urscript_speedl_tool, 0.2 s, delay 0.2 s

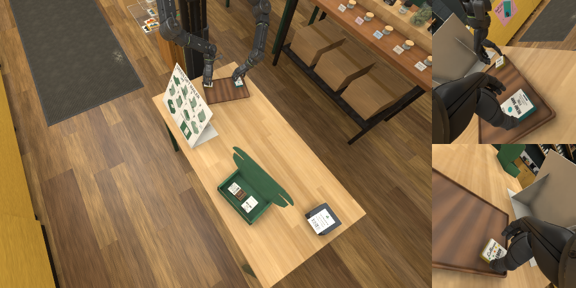R -23 1161 1057, 0 100 1, -10 1 -100, 53, tips 13 7 105, 18 72 105, 3 72 105, -10 72 102, -23 74 92. L 174 1157 1087, 0 100 1, 97 0 26, 59, tips 12 -4 105, 18 -75 106, 3 -75 105, -11 -75 102, -23 -77 91. Base. Camera 1219, 1 90 44, 100 -1 0

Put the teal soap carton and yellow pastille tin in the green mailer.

speedl(in_tool([0.001, -0.001, 0.038, 0.00, 0.00, 0.00]), a=5) # right
rq_move(88) # right
set_thumb([0.000, 0.000, 0.000]) # right
set_index([0.000, 0.000, 0.000]) # right
set_middle([0.000, 0.000, 0.000]) # right
set_ring([0.000, 0.000, 0.000]) # right
set_little([0.000, 0.000, 0.000]) # right
speedl(in_tool([-0.001, 0.002, 0.039, 0.00, 0.00, 0.00]), a=5) # left
rq_move(69) # left
set_thumb([0.000, 0.000, 0.000]) # left
set_index([0.000, 0.000, 0.000]) # left
set_middle([0.000, 0.000, 0.000]) # left
set_ring([0.000, 0.000, 0.000]) # left
set_little([0.000, 0.000, 0.000]) # left
set_base([0.000, 0.000, 0.00])
